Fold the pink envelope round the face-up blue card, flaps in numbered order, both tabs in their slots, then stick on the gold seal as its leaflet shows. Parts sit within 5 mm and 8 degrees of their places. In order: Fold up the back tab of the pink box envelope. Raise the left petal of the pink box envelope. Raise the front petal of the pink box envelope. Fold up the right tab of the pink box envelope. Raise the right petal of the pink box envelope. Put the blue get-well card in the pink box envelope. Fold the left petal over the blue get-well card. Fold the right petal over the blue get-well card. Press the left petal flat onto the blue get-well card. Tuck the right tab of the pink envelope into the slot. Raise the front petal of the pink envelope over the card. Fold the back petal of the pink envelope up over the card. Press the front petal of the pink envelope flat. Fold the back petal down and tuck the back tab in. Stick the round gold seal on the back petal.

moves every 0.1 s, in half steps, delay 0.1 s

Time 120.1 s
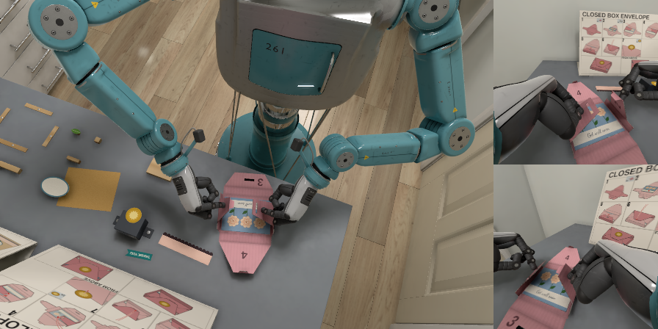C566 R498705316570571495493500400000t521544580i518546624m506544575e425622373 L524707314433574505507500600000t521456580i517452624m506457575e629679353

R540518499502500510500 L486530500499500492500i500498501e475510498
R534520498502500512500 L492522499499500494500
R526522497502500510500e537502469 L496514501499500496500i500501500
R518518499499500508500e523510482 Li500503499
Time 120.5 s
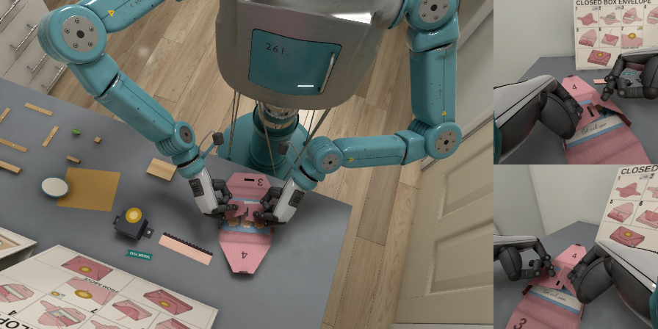C566 R506708315565576496493500400000t521544580i518546624m506544575e435619364 L521713314438578504507500600000t521456580i517449626m506457575e624681353

R508514501499500506500i499502501e512506490 Li500504499
R504506501e507502495 L500502500i500502499
Ri499502501e504498497
L500500500
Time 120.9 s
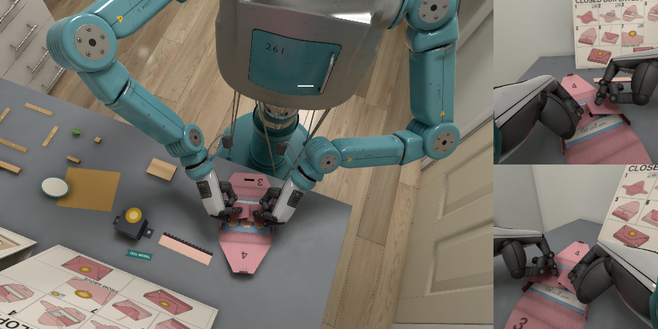C566 R508711315561579495493500400000t521544580i517547624m506544575e438620361 L520714314438579504507500600000t521456580i517453624m506457575e624681353

Li500498501
Li500498501
Ri500501500
hold
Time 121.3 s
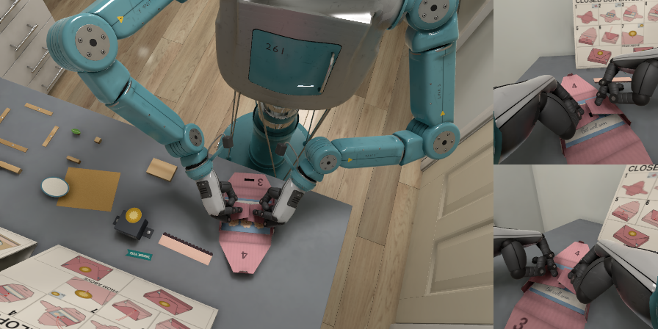C566 R508711315562579495493500400000t521544580i517547624m506544575e439619361 L520714314438579504507500600000t521456580i518454624m506457575e624681353

hold
Ri500502501
R498500498i500502501
R496502499
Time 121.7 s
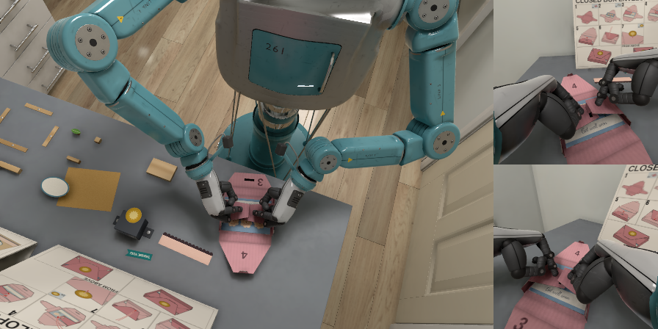C566 R508711315562579495493500400000t521544580i518546624m506544575e439619361 L520714314438579504507500600000t521456580i518453624m506457575e624681353

R494502499
R494500501i499501500
R496500501
hold
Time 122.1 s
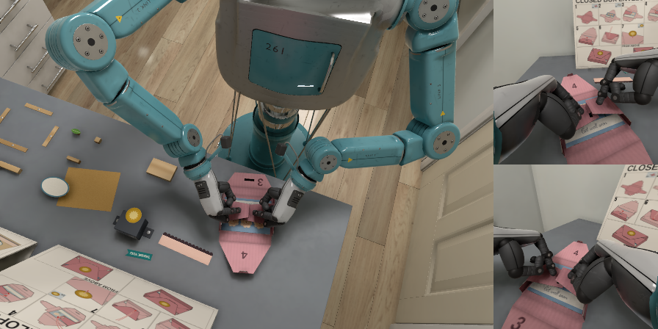C566 R507711315562579495493500400000t521544580i517548624m506544575e438620362 L520714314438579504507500600000t521456580i518453624m506457575e624681353

Ri500499500
Ri499500500
Ri500499500
Ri500501500
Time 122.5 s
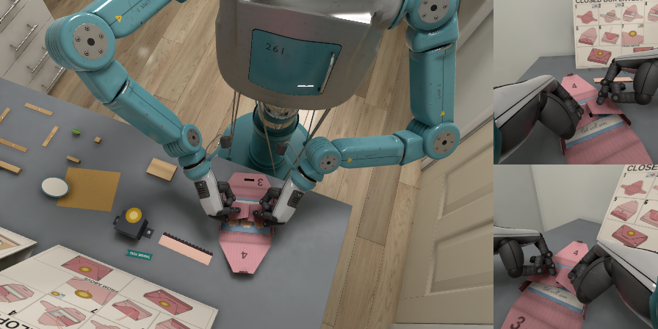C566 R507711315562579495493500400000t521544580i517547624m506544575e438620362 L520714314438579504507500600000t521456580i518453624m506457575e624681353

Ri500501500
hold
Ri499502501
R500498500i499503501 L500498500
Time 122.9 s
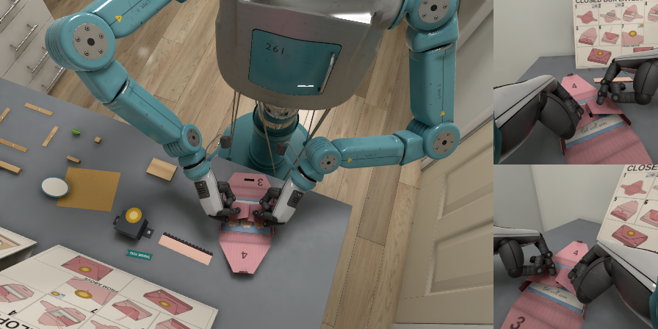C566 R507711315562579495493500400000t521544580i517548624m506544575e438620362 L520714314438579504507500600000t521456580i518453624m506457575e624681353

R498496500i500502501 L502496500
R496494501i500499500 L504492499
L504492499
L502494500
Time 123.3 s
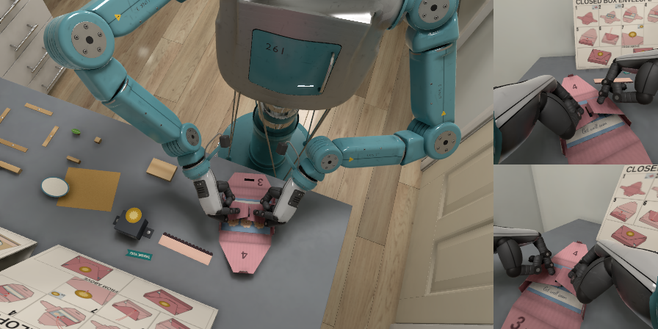C566 R507710315562579495493500400000t521544580i517550625m506544575e437619362 L521713314438579504507500600000t521456580i518453624m506457575e624681353

Ri500499500 L502496500
Ri500499500
hold
hold
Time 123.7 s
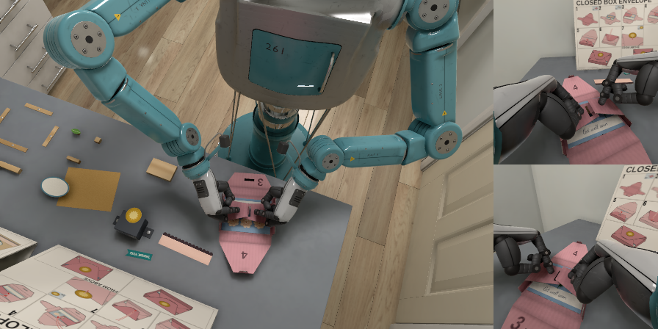C566 R507710315562579495493500400000t521544580i517548625m506544575e437619362 L521712314438579504507500600000t521456580i518453624m506457575e624680353

hold
R502504500
R502508500
R502510500 L498502500
R500508500i500499500
